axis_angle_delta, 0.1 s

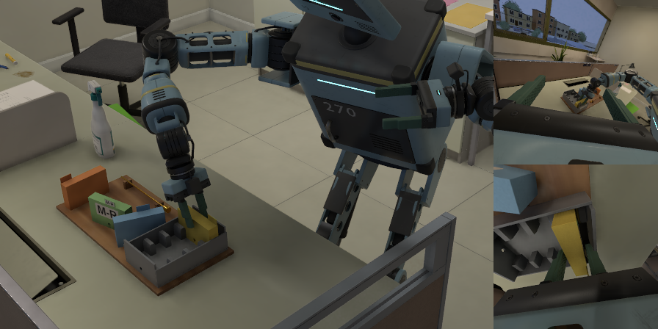R 512 -244 90, 9 33 -94, -97 26 0, 37. L 427 209 484, 53 -84 -7, -84 -54 8, 110. Base. Camera 1651 731 1164, -69 -49 -52, -56 83 -4

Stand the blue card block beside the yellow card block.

right position: 0.0 -0.1 2.5; rotation: 0.00 -0.59 -0.80 0.1
left position: 0.0 0.0 0.0
base: 0.0 0.0 0.0
